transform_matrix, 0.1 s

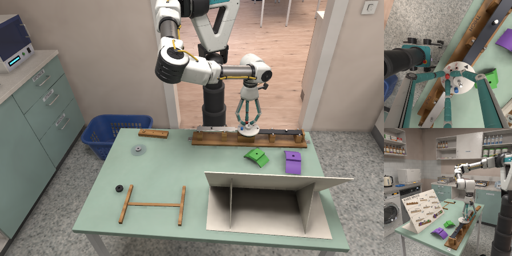R 330 26 88, 0 0 -100, 90 -43 0, 17, tips 0 -16 199, 12 6 199, -13 7 199. Base. Camera 1171 -495 877, -74 22 -64, 34 94 -7
matrix: 0.433 0.901 0.000 0.330 0.901 -0.433 0.001 0.026 0.001 0.000 -1.000 0.088; gripper: 0.017; thumb: 0.000 -0.016 0.199; index: 0.012 0.006 0.199; middle: -0.013 0.007 0.199
base: 0.000 0.000 0.000

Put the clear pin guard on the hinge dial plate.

matrix: 0.433 0.901 0.000 0.330 0.901 -0.433 0.001 0.026 0.001 0.000 -1.000 0.091; index: 0.012 0.007 0.199; middle: -0.014 0.007 0.199
